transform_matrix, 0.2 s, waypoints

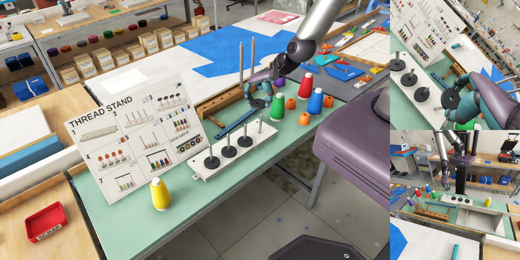R 471 38 172, 1 0 -100, 92 40 0, 50, tips 15 12 124, 24 77 125, 6 76 125, -10 43 56, -22 42 51. Base. Camera -110 528 690, 71 -29 -64, -46 -88 -11
matrix: -0.399 0.917 0.005 0.471 0.917 0.399 -0.002 0.038 -0.004 0.004 -1.000 0.172; gripper: 0.050; thumb: 0.015 0.012 0.124; index: 0.024 0.077 0.125; middle: 0.006 0.076 0.125; ring: -0.010 0.043 0.056; little: -0.022 0.042 0.051
base: 0.000 0.000 0.000

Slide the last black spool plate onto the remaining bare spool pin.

matrix: -0.386 0.922 0.006 0.473 0.922 0.386 -0.003 0.020 -0.005 0.004 -1.000 0.143; gripper: 0.035; thumb: 0.016 0.026 0.123; index: 0.023 0.070 0.124; middle: 0.006 0.070 0.124; little: -0.021 0.041 0.052
